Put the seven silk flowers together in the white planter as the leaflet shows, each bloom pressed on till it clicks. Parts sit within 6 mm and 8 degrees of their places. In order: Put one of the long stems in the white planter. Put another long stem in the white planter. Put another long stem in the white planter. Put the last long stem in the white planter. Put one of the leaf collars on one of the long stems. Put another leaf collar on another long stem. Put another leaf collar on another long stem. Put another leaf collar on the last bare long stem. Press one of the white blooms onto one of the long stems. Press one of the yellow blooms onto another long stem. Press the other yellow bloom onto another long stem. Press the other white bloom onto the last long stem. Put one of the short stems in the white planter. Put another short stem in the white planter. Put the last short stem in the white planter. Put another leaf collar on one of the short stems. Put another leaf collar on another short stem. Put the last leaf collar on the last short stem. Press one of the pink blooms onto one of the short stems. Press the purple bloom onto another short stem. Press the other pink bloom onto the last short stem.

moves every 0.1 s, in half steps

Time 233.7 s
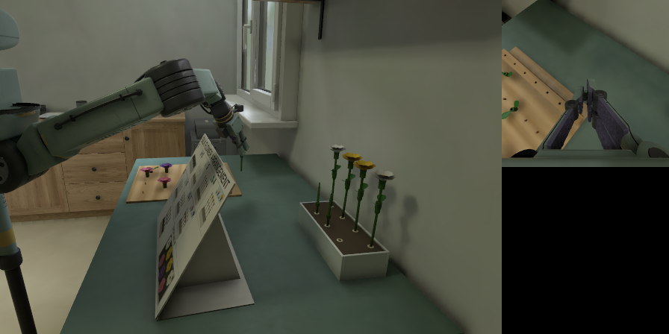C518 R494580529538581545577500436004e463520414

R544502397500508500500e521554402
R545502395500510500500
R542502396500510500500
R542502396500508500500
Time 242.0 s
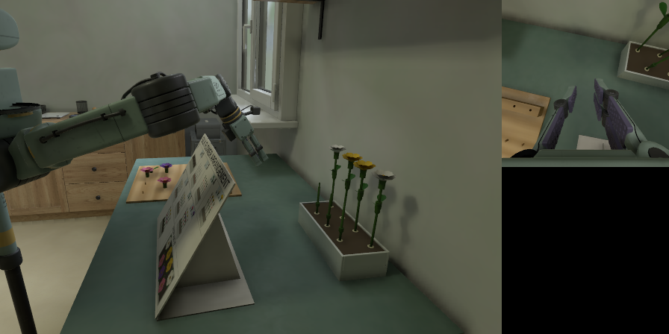C518 R504577497550584521540499408030e465526393

R434512587499512504500
R428522581499512502500
R424530577499512502500
R423532577501512503500
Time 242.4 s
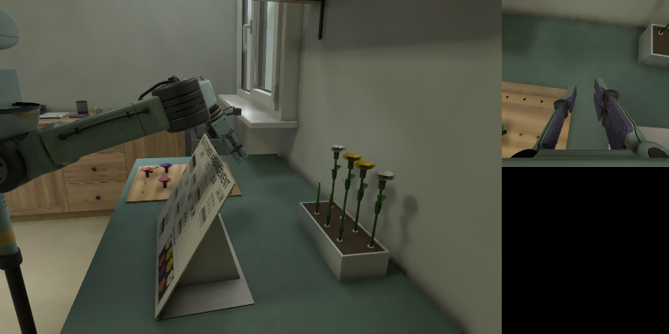C518 R489582514550585516531499405030e466528415

R426530574501510503500
R423530575499508502500
R423530575499508502500
R425530576501508503500
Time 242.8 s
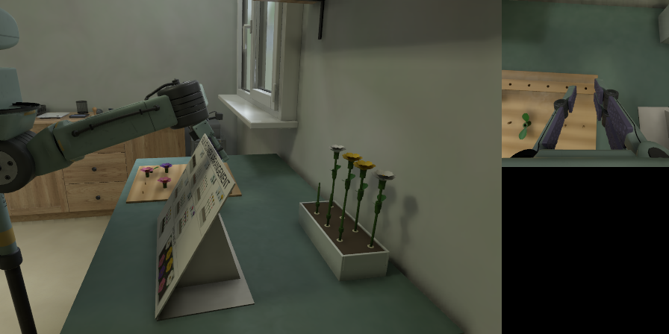C518 R474588528549586512525499403030e462530435

R423530575501506503500
R426530574500504500500
R423530577500504500500
R423532575e450516584
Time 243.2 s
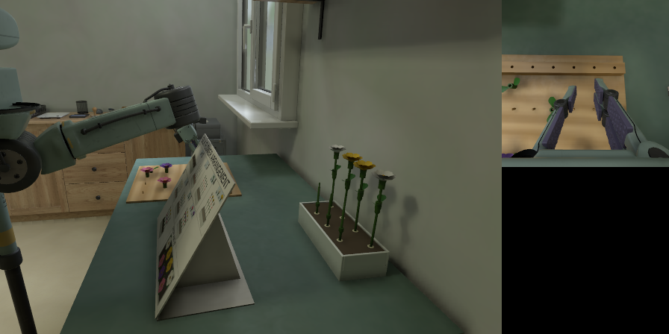C518 R456595547549587509520499402030e454535455

R426530572e446512576
R438524563
R451518549
R468512531
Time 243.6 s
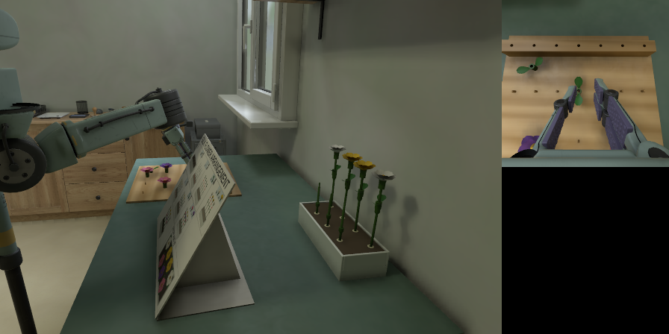C518 R441601560549587509520499402030e442538470

R484506516
R493502508
hold
hold
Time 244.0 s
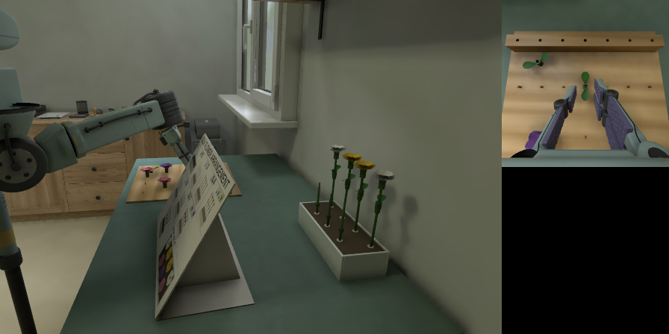C518 R439602562549587510520500402030e440539472

R500500500
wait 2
R500510500
R500520500
R500530500
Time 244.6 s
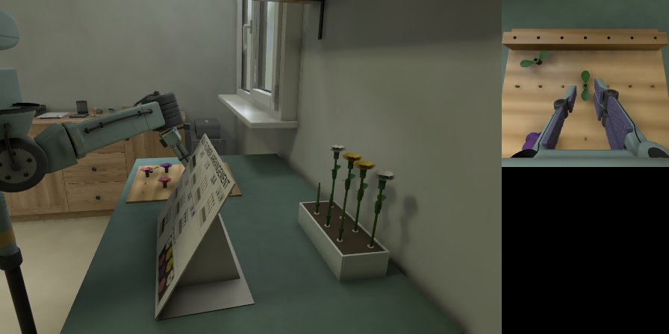C518 R439604562549587510520500402030e441540472

R500536500
R500536500
R499534502
R499528502
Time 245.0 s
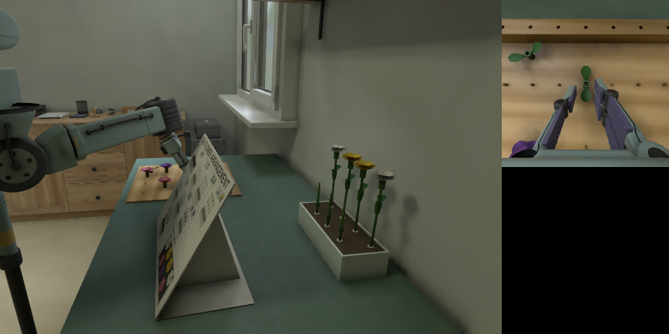C518 R439612563549587510520500402030e441544473

R500524500
R501512498
hold
hold
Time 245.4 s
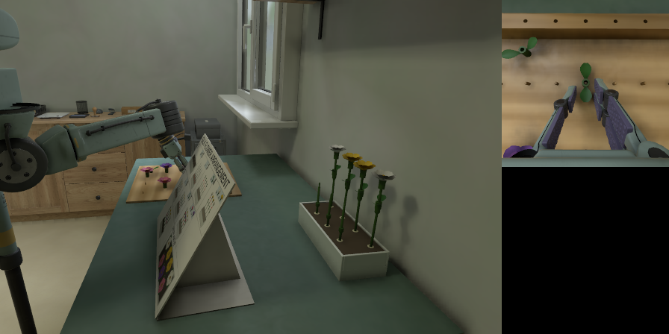C518 R439614562549587510520500402030e441545473

R500498500502500501486
hold
R500500500
hold
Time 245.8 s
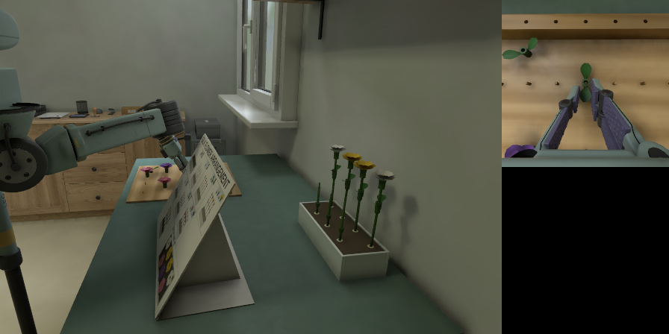C518 R439614562549587510520501402018e441545472

hold
hold
R500488500
R500474500
R503458499
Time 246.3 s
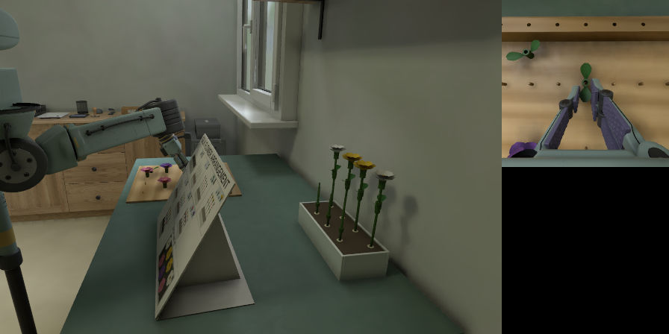C518 R439612562549587510520501402018e441544472

R506452494
R521456476500498500500
R540462457
R556466441498496499500
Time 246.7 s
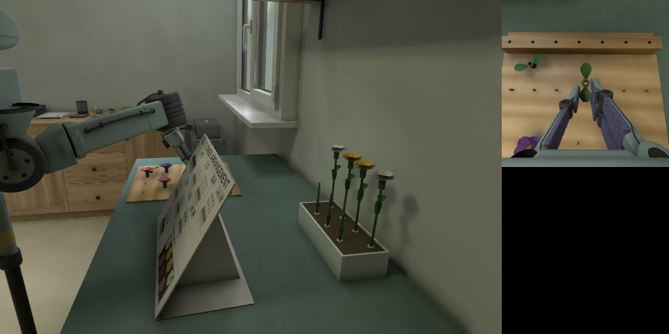C518 R444602557549587511521501402018e446538466

R569462429498494499500
R570464425500490500500
R571464423499488502500
R571464423497488501500
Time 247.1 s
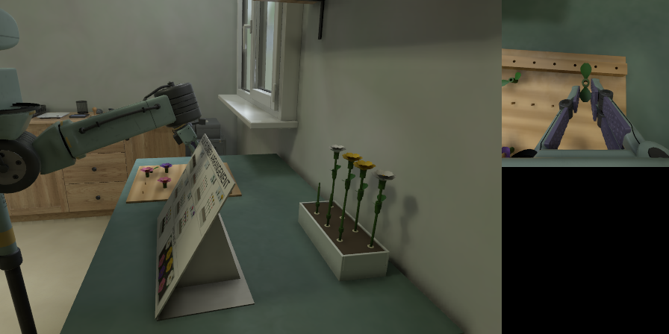C518 R457595544548586514527501404018e457532447

R572464426498486499500
R573462424500484500500
R571462425500482500500
R574464422500482500500
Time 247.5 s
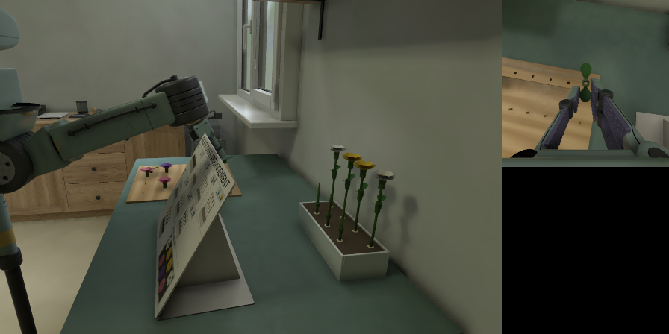C518 R473587527546587519538501407018e464527424

R571464423499480502500
R573462424498480499500
R573462424498480499500
R571464425500480500500
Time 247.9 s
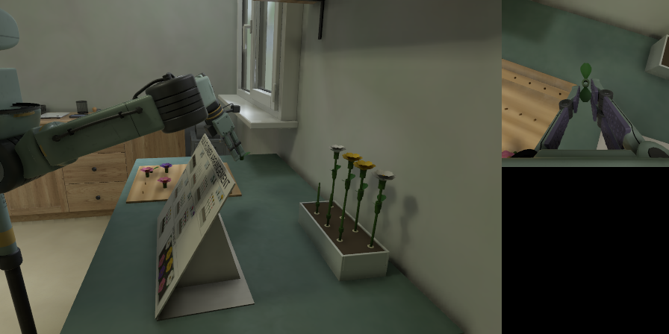C518 R491578509543587527553500415018e465526402

R565468427500480500500
R555476432500482500500
R544486433500484500500
R542496421500482500500
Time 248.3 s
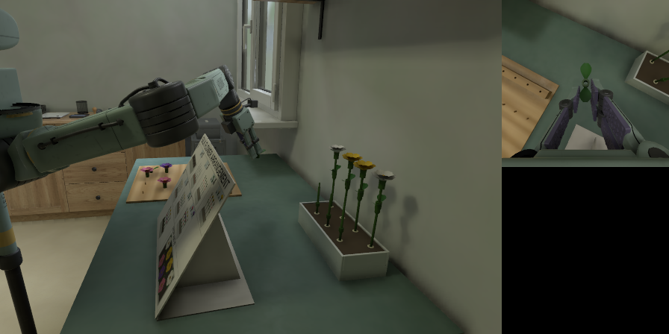C518 R503572493538586533564500424018e463529385

R542500409500482500500
R547500402500482500500
R548502398497482501500
R546502399499484502500
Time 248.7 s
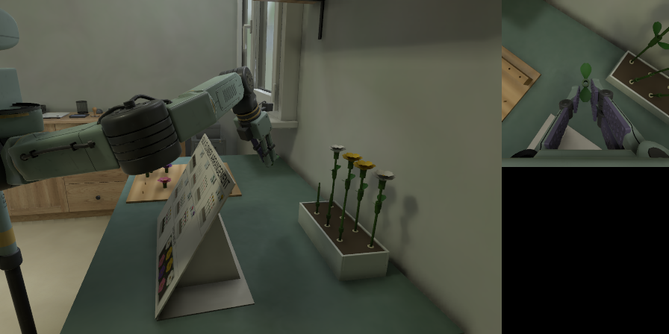C518 R513572473533587537574500433018e459535367

R544502399500484500500
R546500397500486500500
R548500398500488500500
R546502399498490499500
